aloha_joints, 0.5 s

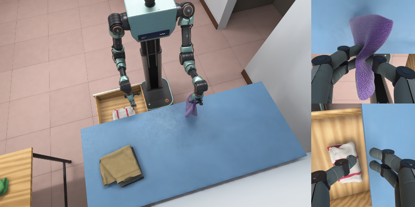R joints -9 10 107 14 -85 4, 415 -262 953, 22 8 -97, 98 -2 21, 20, tips 0 -19 145, 12 18 146, -12 18 147. L joints 34 -4 77 -4 -111 91, 577 206 1089, 1 0 -100, -1 -100 0, 4, tips 0 10 143, 12 -10 146, -12 -11 144. Torso joints 937. Base. Camera 1051 -164 2301, -40 6 -91, 22 98 -4
[0.589, -0.072, 1.350, -0.063, -1.935, 1.583, 0.03, 0.000, 0.010, 0.143, 0.012, -0.010, 0.146, -0.012, -0.011, 0.144, -0.156, 0.166, 1.861, 0.236, -1.482, 0.061, 0.16, 0.000, -0.019, 0.145, 0.012, 0.018, 0.146, -0.012, 0.018, 0.147, 0.937, 0.000, 0.000, 0.000]

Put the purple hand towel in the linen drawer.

[0.584, -0.088, 1.365, -0.083, -1.944, 1.584, 0.00, 0.000, -0.011, 0.131, 0.012, 0.011, 0.136, -0.012, 0.002, 0.138, -0.163, 0.188, 1.863, 0.261, -1.473, 0.068, 0.16, 0.000, -0.019, 0.146, 0.012, 0.019, 0.147, -0.012, 0.018, 0.147, 0.937, -0.013, -0.023, 0.008]
